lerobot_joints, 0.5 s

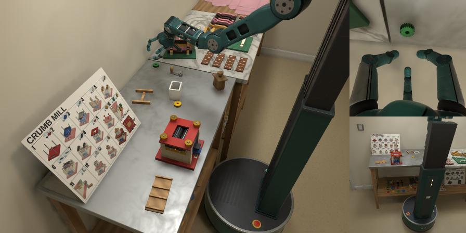R joints 18 42 55 -24 -67 -72, 704 -194 947, 63 12 -77, 22 92 32, 46, tips 0 -31 152, 27 16 152, -27 15 152. Torso joints 748. Base. Camera 89 965 1700, 28 -67 -69, -92 -39 0
{"j1.pos": 17.5, "j2.pos": 41.7, "j3.pos": 55.0, "j4.pos": -24.1, "j5.pos": -67.4, "j6.pos": -72.5, "grip.pos": 31, "thumb_x.pos": 0.0, "thumb_y.pos": -31.4, "thumb_z.pos": 152.2, "index_x.pos": 27.4, "index_y.pos": 15.8, "index_z.pos": 152.1, "middle_x.pos": -26.8, "middle_y.pos": 15.5, "middle_z.pos": 152.4, "t1.pos": 748.3, "forward.pos": 0.0, "left.pos": 0.0, "turn_left.pos": 0.0}

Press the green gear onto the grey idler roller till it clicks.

{"j1.pos": 17.5, "j2.pos": 41.6, "j3.pos": 56.9, "j4.pos": -23.8, "j5.pos": -69.1, "j6.pos": -73.3, "grip.pos": 31, "thumb_x.pos": 0.0, "thumb_y.pos": -31.6, "thumb_z.pos": 152.2, "index_x.pos": 27.6, "index_y.pos": 15.8, "index_z.pos": 152.1, "middle_x.pos": -26.6, "middle_y.pos": 15.9, "middle_z.pos": 152.6, "t1.pos": 717.0, "forward.pos": 0.0, "left.pos": 0.0, "turn_left.pos": 0.0}
